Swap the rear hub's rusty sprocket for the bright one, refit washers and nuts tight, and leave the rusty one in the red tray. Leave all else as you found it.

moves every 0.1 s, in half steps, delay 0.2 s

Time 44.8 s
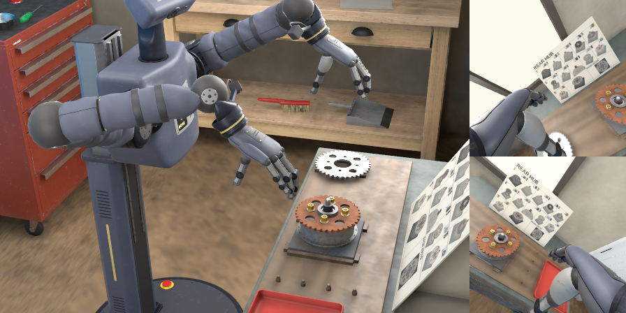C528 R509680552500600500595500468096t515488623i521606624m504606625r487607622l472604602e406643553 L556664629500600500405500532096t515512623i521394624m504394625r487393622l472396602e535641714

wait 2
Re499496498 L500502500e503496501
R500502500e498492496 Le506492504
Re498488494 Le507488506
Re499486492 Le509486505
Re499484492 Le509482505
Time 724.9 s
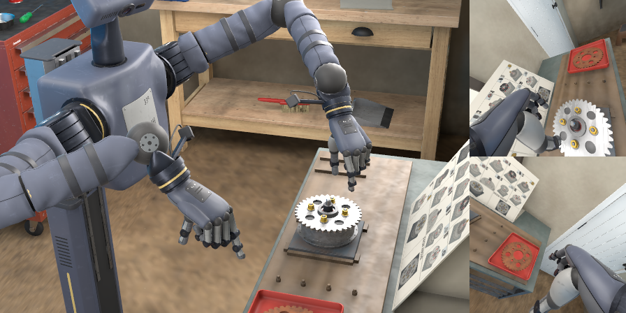C528 R484680502500600500591500458070t515487623i516601625m506544574r490540565l478539559e387649485 L552693587500600500458500591040t515491625i515415626m506457574r490460566l479461559e525622687

L454472591501442502500e468498574
L455472593500442500500e467502571
L455474589502450499500e463498561
L459476578503460501500e465498552
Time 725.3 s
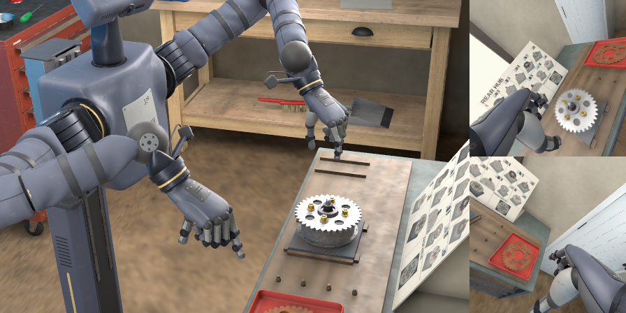C528 R484680502500600500591500458070t515487623i516601625m506544574r490540565l478539559e387649485 L542685606500600499425501566040t515491625i515415626m506457574r490460566l479461559e517621704

L470484558503472501500e474500537
L483490536503484501500
L492496517
hold
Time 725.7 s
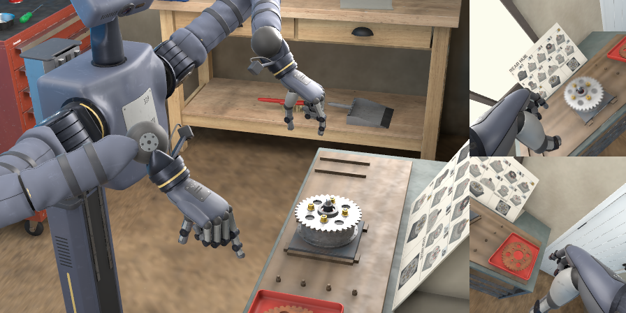C528 R483680502500600500591499458070t515487623i516601625m506544574r490540565l478539559e387649485 L534681621501600499410501543040t515491625i515415626m506457574r490460566l479461559e511621713

hold
L500500500
hold
hold
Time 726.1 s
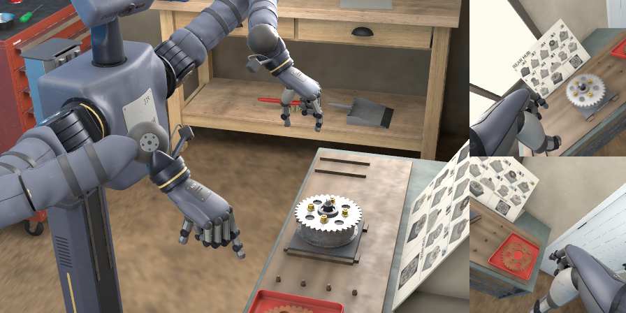C528 R484680502500600500591500458070t515487623i516601625m506544574r490540565l478539559e387649485 L534680622500600500409500542040t515491625i515415626m506457574r490460566l479461559e510621713

hold
hold
hold
hold
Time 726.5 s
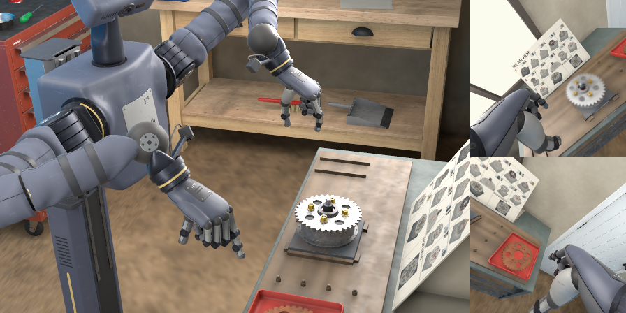C528 R484680502500600500591500458070t515487623i516601625m506544574r490540565l478539559e387649485 L534680622500600500409500542040t515491625i515415626m506457574r490460566l479461559e510621713

hold
hold
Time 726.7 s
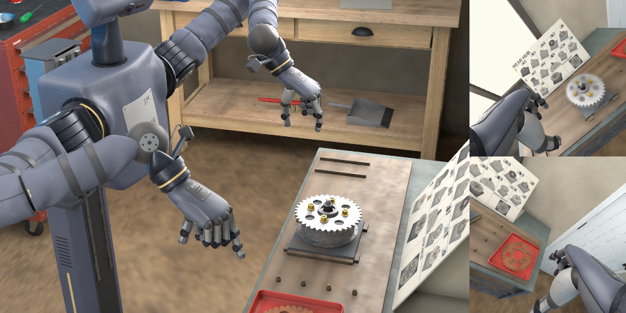C528 R484680502500600500591500458070t515487623i516601625m506544574r490540565l478539559e387649485 L534680622500600500409500542040t515491625i515415626m506457574r490460566l479461559e511621713

hold
hold
hold
hold
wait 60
done
